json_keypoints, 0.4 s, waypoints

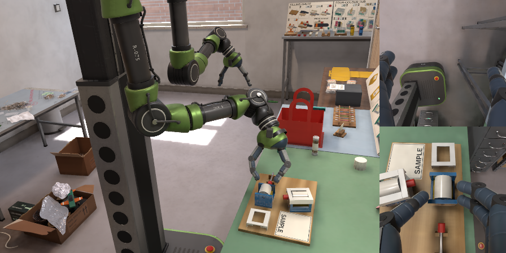R 418 -151 83, -8 -67 -74, -100 4 7, 39, tips 0 -29 145, 12 28 146, -12 28 147. L 224 548 140, 4 10 -99, 99 -17 3, 126, tips 0 75 145, 12 -74 147, -12 -74 147. Base. Camera 457 -997 648, -27 87 -42, 96 26 -8
{"right": {"points": [428.0, -70.6, 171.3, 448.1, -152.0, 80.5, 388.8, -149.7, 84.8], "thumb": [0.0, -28.6, 145.0], "index": [11.5, 27.8, 146.0], "middle": [-11.5, 28.0, 146.5]}, "left": {"points": [218.5, 536.1, 258.9, 295.7, 535.8, 141.5, 151.7, 560.5, 137.8], "thumb": [0.0, 75.2, 145.4], "index": [11.5, -74.1, 146.5], "middle": [-11.5, -74.1, 146.5]}, "base": [0.0, 0.0, 0.000]}

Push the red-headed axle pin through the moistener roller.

{"right": {"points": [417.1, -17.9, 152.2, 452.5, -91.1, 59.1, 394.7, -102.2, 64.7], "thumb": [0.0, -28.0, 145.0], "index": [11.5, 28.0, 146.0], "middle": [-11.5, 28.1, 146.5]}, "left": {"points": [218.6, 536.2, 258.8, 295.8, 536.1, 141.4, 151.8, 560.7, 137.6]}, "base": [0.1, 0.1, 0.000]}
